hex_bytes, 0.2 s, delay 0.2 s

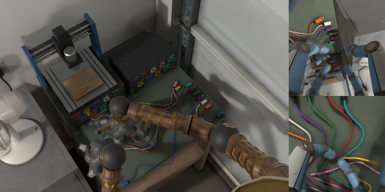R -144 1473 646, -5 100 1, 31 0 95, 14, tips 0 -17 163, 152 0 151, 0 17 162, -145 0 159. L -222 1291 481, -33 88 34, -40 20 -90, 62, tips 0 41 179, 40 0 179, 0 -41 178, -41 0 179. Base. Camera 2301, -3 87 50, 100 3 0

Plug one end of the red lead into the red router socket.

80882D7FF800800800DCF8008008007E7800811800800800800800800800800800800800800AE9800800800800800800800800800800800800800800800
